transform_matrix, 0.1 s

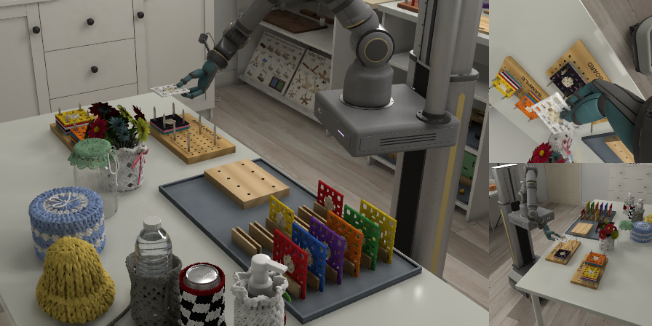R 552 -151 140, 94 34 -9, -8 -3 -100, 2, tips 13 32 105, 18 47 105, 3 46 106. Base. Camera 867 1645 828, -24 -86 -45, -96 26 1
matrix: 0.344 -0.083 0.935 0.552 -0.939 -0.026 0.343 -0.151 -0.004 -0.996 -0.087 0.140; gripper: 0.002; thumb: 0.013 0.032 0.105; index: 0.018 0.047 0.105; middle: 0.003 0.046 0.106
base: 0.000 0.000 0.000

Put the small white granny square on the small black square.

matrix: 0.305 -0.066 0.950 0.555 -0.952 -0.016 0.305 -0.176 -0.005 -0.998 -0.067 0.102; gripper: 0.000; thumb: 0.013 0.040 0.102; index: 0.017 0.041 0.103; middle: 0.003 0.042 0.105
